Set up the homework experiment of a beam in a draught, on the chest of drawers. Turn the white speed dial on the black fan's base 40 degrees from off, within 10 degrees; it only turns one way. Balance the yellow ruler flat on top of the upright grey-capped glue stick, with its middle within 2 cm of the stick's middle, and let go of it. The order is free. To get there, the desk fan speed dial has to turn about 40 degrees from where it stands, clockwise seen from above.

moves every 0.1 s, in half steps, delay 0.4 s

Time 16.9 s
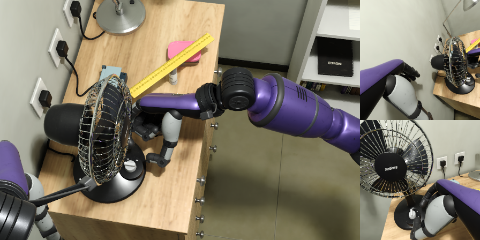C563 R463813390454568442422500562025t528546696i529618698m511576630r483571615l463568604e632819394 L417740336500600500558500418168t526518716i537318718m507317719r478316713l451319680e381741231

R485508489
R473518482500502500500
R473520478
R481514483
R493506488
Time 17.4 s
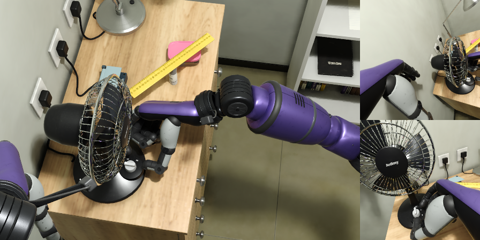C563 R460816387452564440421500562025t528546696i529618698m511576630r483571615l463568604e631824391 L417740336500600500558500418168t526518716i537318718m507317719r478316713l451319680e381741231

hold
hold
hold
Rt501504500i500495500
hold
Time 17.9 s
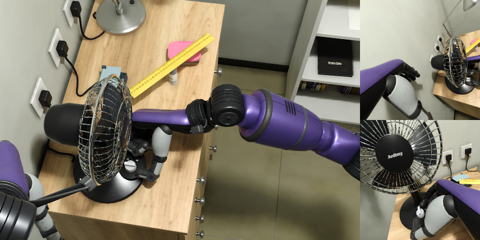C563 R455819384452564440422500562025t528546696i529618698m511576630r483571615l463568604e627826389 L417740336500600500558500418168t526518716i537318718m507317719r478316713l451319680e381741231

Ri500495500
Rt500506500i500495500
Ri501495500
Ri501495500
Rt500503500i501495500
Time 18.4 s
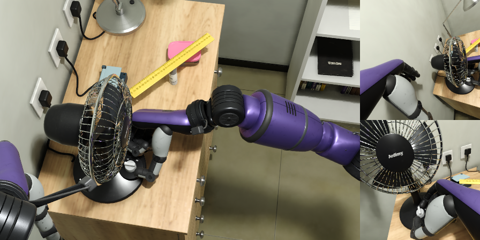C563 R455819384452564440422500562019t529549696i529614698m511576630r483571615l463568604e628826389 L417740336500600500558500418168t526518716i537318718m507317719r478316713l451319680e381741231

Ri500495500
Rt499498499i499499499
Rt499502498i500496498m500500498r500500498l500501498
Rt500507497i501492496m500499494r500500495l501501495
Rt501510497i502490496r500500495
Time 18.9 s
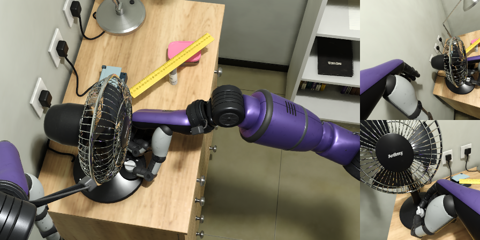C563 R456819384452564440422500563011t530554696i530608699m511576630r483571615l463568604e628826389 L417740336500600500558500418168t526518716i537318718m507317719r478316713l451319680e381741231

R502498498500502500500m500500494r500500495l501501496
R502498498500504500500t501510497i502489496m500500494r500501495l501501496e492496500
R502496498500508500500m500500494r500501495l501501496
R504496496500514500500m500500495r500501495l501501496
R504498496502520500500m500500495r499501495l500501496
